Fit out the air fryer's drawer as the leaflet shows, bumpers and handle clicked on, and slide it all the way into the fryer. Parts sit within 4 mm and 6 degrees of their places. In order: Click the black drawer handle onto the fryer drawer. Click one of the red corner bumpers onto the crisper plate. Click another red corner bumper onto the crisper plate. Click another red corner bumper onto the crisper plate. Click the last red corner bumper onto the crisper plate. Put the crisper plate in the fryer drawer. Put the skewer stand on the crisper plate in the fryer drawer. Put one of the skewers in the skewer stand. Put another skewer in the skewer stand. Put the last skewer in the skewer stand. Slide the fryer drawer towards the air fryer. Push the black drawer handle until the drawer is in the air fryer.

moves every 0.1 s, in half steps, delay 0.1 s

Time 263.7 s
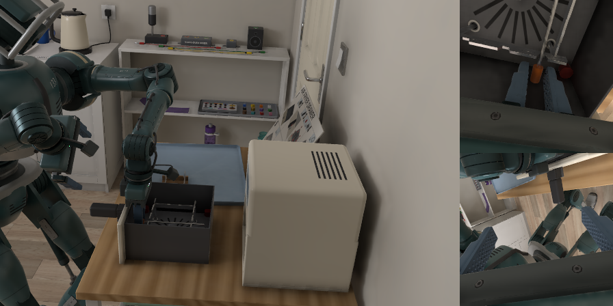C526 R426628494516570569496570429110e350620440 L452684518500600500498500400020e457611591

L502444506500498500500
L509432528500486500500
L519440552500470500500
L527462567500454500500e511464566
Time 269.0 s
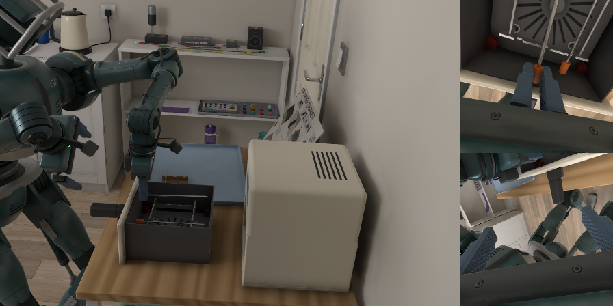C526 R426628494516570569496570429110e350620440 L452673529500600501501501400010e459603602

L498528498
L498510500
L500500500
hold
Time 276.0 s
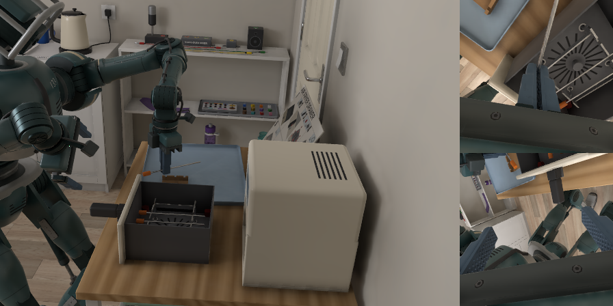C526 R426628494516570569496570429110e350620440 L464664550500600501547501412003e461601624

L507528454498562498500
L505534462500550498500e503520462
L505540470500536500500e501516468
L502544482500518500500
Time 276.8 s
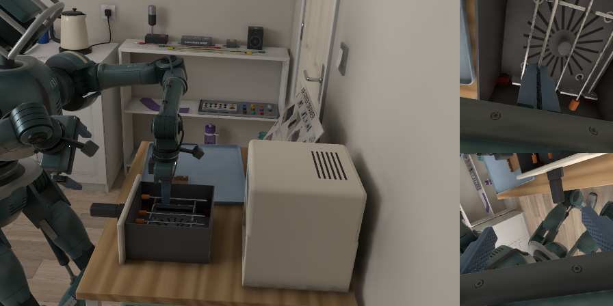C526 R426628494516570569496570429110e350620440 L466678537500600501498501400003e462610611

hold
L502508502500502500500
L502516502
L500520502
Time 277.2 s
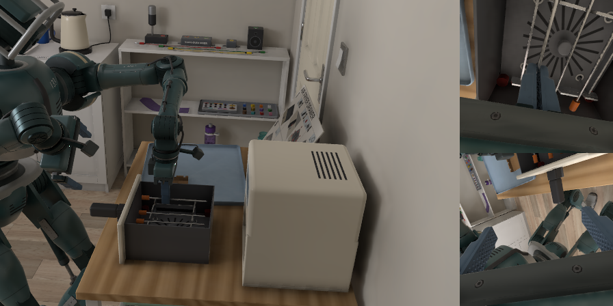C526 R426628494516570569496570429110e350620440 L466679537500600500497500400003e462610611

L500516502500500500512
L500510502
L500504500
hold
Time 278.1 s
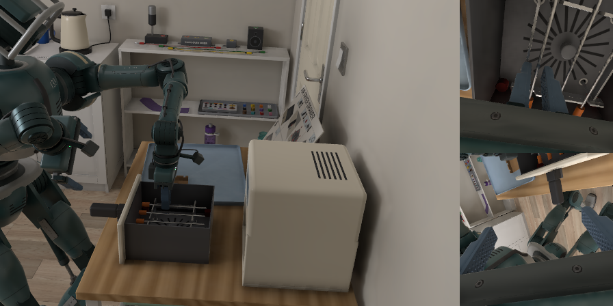C526 R427629494518572567496569427108e351620440 L466681537500600501497500400015e463612611

R554572515460506483460 L492464508498458508500e498480516
R558576517458506481460 L492480508496442510500e500486518
R558576515458506479460 L492490508496434510500e500490522
R560576515456508479460 L490496510496432512500e500494524
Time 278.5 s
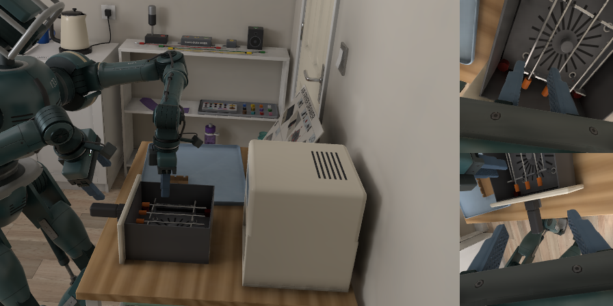C526 R438643497528584545500547412072e358620442 L465672539496600498524499403031e462607614

R560576515456508481462 L490496510496432512500
R558572515458506481500 L492496510494432510500
R554568513460506481500 L492498508492432508500
R544554511468506483500 L492498508492432508500e497492536
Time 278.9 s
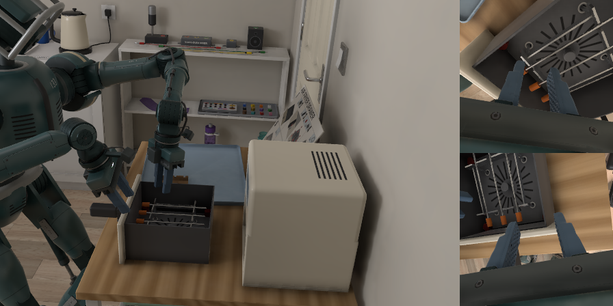C526 R450660500542589516500518402040e369622445 L463671541491599490568499427031e462606620

R530536507478504490500 L492498510490432506500e495488538
R514518502488502494500 L494496508490432506500e495488538
R504506500 L494496508490432506500e493486534
L496496508488432502500
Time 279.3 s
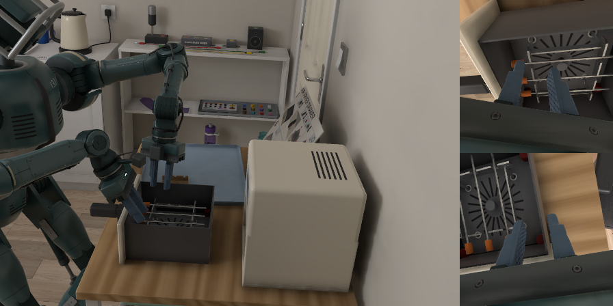C526 R457668502550587499498500400029e377623449 L461671543494598479595499469031e462605628

L496498510488432500500
L498496510488432500500
L498496510490432498500
L498496510490430496500e492474504
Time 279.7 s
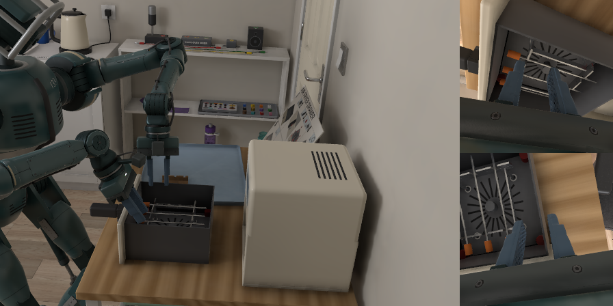C526 R457668502550586499498500400029e377623449 L460670545506595471598499519031e460602634

L498496510490430496500e492472494
L498496510490432496500e494478488
L500498514490432494500e496482482
L498498516492430492500e497478470
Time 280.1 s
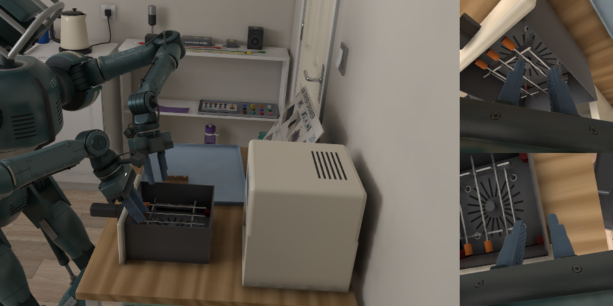C526 R457668502550586499498500400029e377623449 L460669547525593472577499564031e458597634

L496496516494430492500
L496496518494432492500
L496496520494434490500
L494498518496442492500
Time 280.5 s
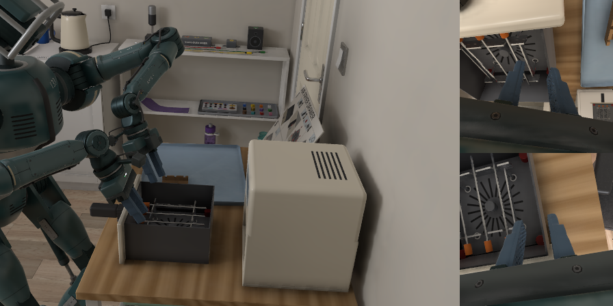C526 R457668502550586499498500400029e377623449 L459669551542589485536499593031e458593626

L494498514496454494500e495488462
L496498508498472498500
hold
hold
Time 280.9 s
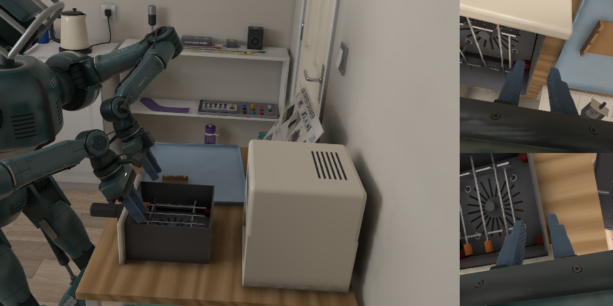C526 R457668502550586499498500400029e377623449 L458668554550587498503500600031e457591619

hold
hold
R514500494500502502500 L516502494500500498500
R526500489 L528502491
R522500490 L522502492
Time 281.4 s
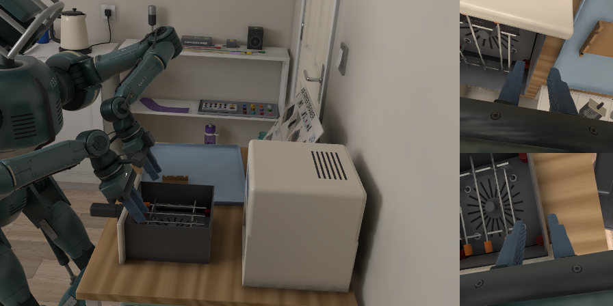C526 R458668501550587499497500400029e377623450 L459668553550587498502500600031e457591619

hold
hold
hold
hold
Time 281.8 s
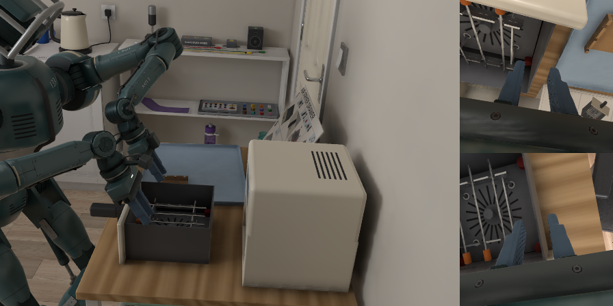C526 R461668500549587499497500400029e378623450 L462668552550586499502500600031e457591619

hold
R502516500500498498500 L502516502
R504532500 L506534506500498500500
R508542500500498498500 L510544506
R512540500 L512542504
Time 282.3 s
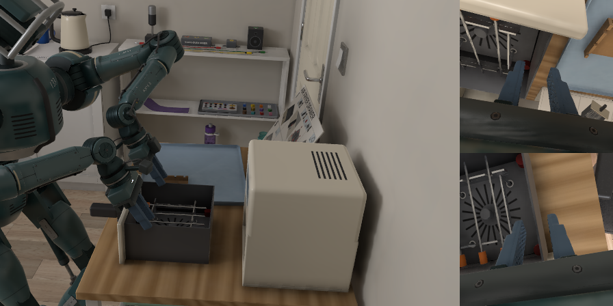C526 R462672500550586499498500400029e378625450 L463673553550586499502500600031e458593618

R512534500 L512536502
R512528500 L510528500
R506516500 L506516500e500504492
L502506500
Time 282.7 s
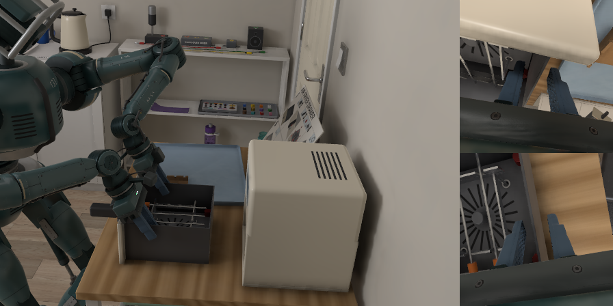C526 R464679500551586499499500400029e379629451 L465680554550587499502500600031e460598617

hold
R500500500500500500470 L500500500500500500470
hold
hold
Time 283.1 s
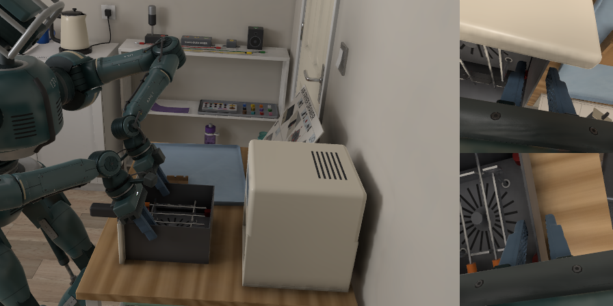C526 R464679500551586499499500400020e380629451 L465680554550586499502500600023e460598617

hold
hold
hold
hold
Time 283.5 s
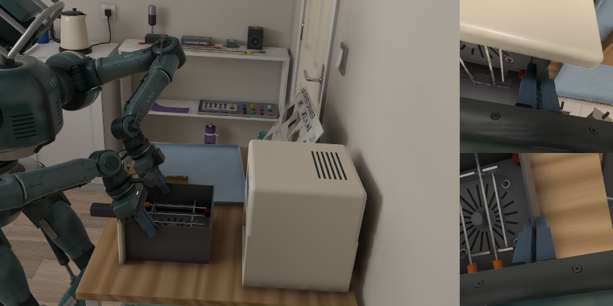C526 R464679500551586499498500400003e380629451 L465680553550586499502500600003e460598617

hold
R504490496 L504488498
R508480492 L510480496
R522478482 L522478486
R532484477 L534486481
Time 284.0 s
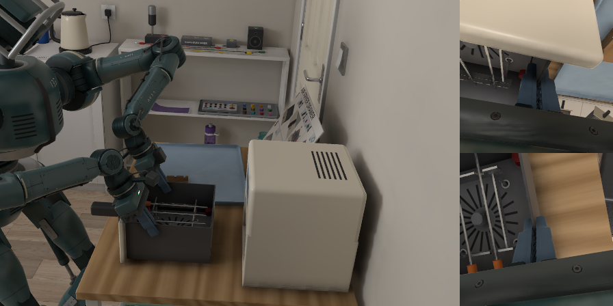C526 R465678499550586499498500400003e380628452 L466679553550587500502499600003e460597617

R543490469 L545492473
R547492465 L549494469
R547492463 L549492469
R547492465 L549492471e498502482
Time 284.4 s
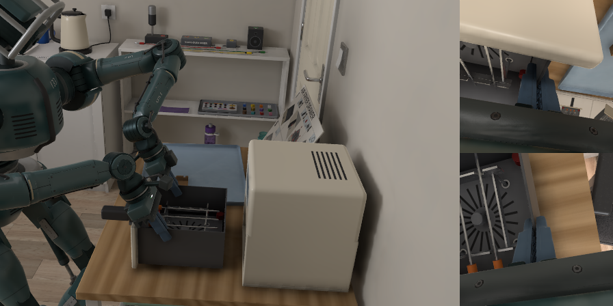C526 R474677493550587499498500400003e383628453 L475678546550587500502499600003e460599614

R543492467 L545494473498500498500
R537490471 L538494477
R520490482 L522494486
R506490492
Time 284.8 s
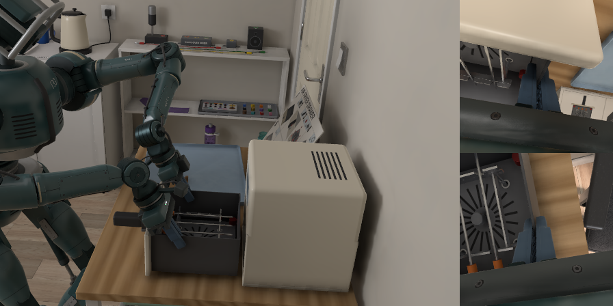C526 R483677488550586499498500400003e387628456 L484678540550587500502499600003e460600610

L502492502
hold
R500490496 L504492502
R506488496 L510488502
R514484496 L516486502
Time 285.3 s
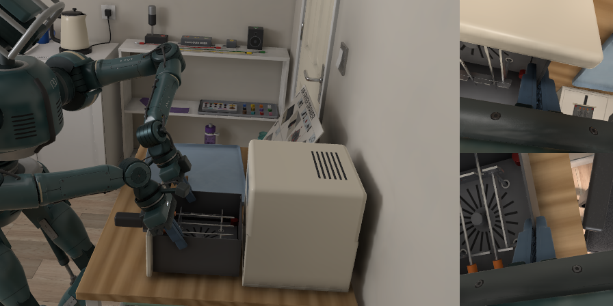C526 R483677488550586499498500400003e387628457 L484678540550587499502500600003e460601610

R518486496 L520488502
R516488496 L520490502
R508490496
R502490496 L506492502
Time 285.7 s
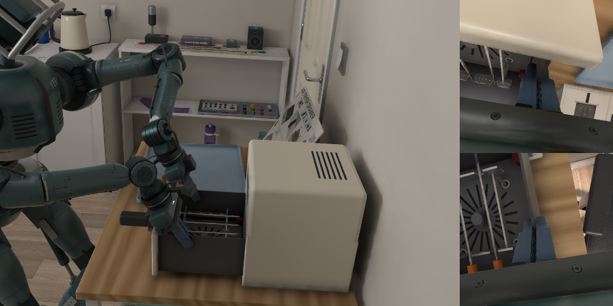C526 R487676488550586499498500400003e390628459 L488677540550587499502500600003e460601610

hold
hold
R516492496 L518494502
R530492497 L534494503
R534492497500500496500 L538494503500500496500
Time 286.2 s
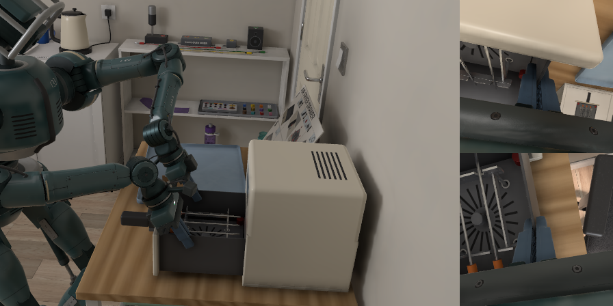C526 R488676487550586499498500400003e391628460 L489677540550587499502500600003e460601610

R528494497 L530496503
R516498494500498492500 L518500502498498492500
R506502496500498490523 L508504502498500490523
R500498496500500492500 L502500502498500492500
